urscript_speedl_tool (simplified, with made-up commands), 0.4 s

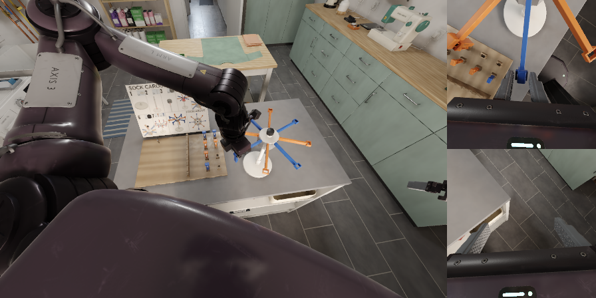R 570 386 108, 40 83 39, 86 -20 -47, 110. L 48 477 292, 14 99 10, 54 1 -84, 26. Base. Head 22 57. Camera 1610, 0 84 54, 100 0 0

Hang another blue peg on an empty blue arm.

right: speedl(in_tool([0.000, 0.000, 0.000, 0.00, 0.00, 0.00]), a=5)
right: rq_move(0)
left: speedl(in_tool([0.004, -0.018, -0.032, 0.00, -0.01, 0.03]), a=5)
left: rq_move(195)
set_base([0.000, 0.000, 0.000])
set_head([0.00, 0.00])
